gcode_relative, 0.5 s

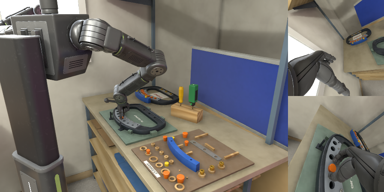R 418 -25 54, -3 -2 -100, 87 50 -3, 31, tips 13 17 105, 20 61 105, 5 61 105, -9 35 55, -18 33 49. L 383 402 488, 0 0 -100, -100 0 0, 81, tips 13 10 103, 18 -89 104, 3 -90 105, -11 -90 102, -24 -88 86. Base. Camera -530 -805 609, 79 52 -33, 54 -84 -2

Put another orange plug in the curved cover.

T1 G91 G1 X-0.1 Y0.3 Z23.3 A0.0 B0.0 C0.0 S31.1
T1 M100 (ring) 0.0 -1.0 0.6
T1 M100 (little) 0.6 -1.1 0.6
